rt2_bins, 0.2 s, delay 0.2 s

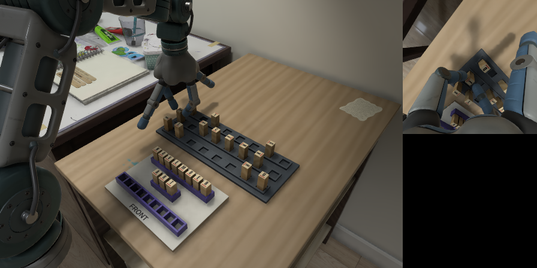R 648 80 58, 0 0 -100, 0 -100 0, 23, tips 0 -21 157, 124 0 138, 0 21 157, -124 0 138. Base. Camera 236 -398 499, 54 53 -65, 68 -73 -3

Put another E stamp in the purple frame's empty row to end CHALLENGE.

0 128 128 128 128 128 128 220 128 129 128 128 128 128 128 127 128 128 128 128 128 128 128
